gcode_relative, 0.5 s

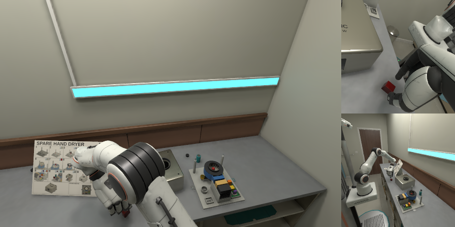R 471 263 75, -1 -2 -100, -67 -74 2, 22, tips 21 36 177, 22 97 178, 9 62 105, -14 57 94, -30 55 84. Base. Camera 30 137 776, 86 -21 -47, -24 -97 0

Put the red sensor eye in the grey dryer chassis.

G91 G1 X1.0 Y1.2 Z-7.7 A-1.6 B1.4 C-11.3 S22.5
